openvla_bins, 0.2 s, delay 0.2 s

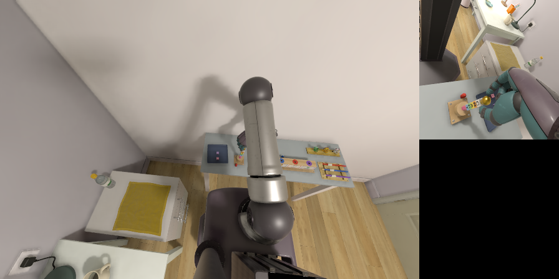R 211 51 913, 0 51 86, -76 56 -33, 14, tips 15 26 124, 15 67 125, 6 43 74, -10 41 66, -21 39 60. Base. Head 5 59. Camera 997, 0 -52 -85

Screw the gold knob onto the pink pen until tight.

128 129 128 129 124 119 15 129 129 128 129 127 128 128 128 128 128 128 128 128 128 128 128 128 128 128 128
